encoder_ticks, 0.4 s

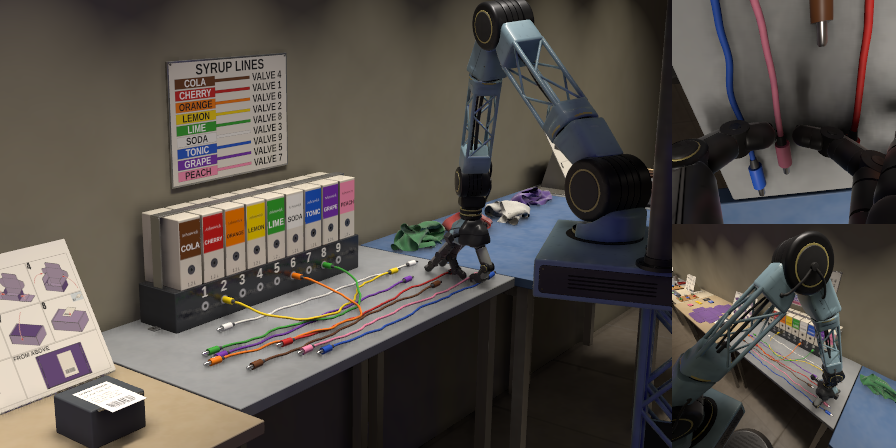R joints 41 44 -9 117 19 18 -36, 443 -425 5, 1 -2 -100, 88 -48 2, 16, tips 0 -21 158, 30 122 159, 0 19 160, -30 125 157. Torso joints 583. Base. Camera -77 2043 781, 34 -91 -24, -94 -35 0
2510,2551,1949,3384,2259,2256,1644,16,0,-21,158,30,122,159,0,19,160,-30,125,157,583,0,0,2048

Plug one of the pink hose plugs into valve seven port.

2511,2552,1950,3384,2260,2254,1643,5,0,-16,158,30,125,157,0,12,160,-30,125,157,583,0,0,2048
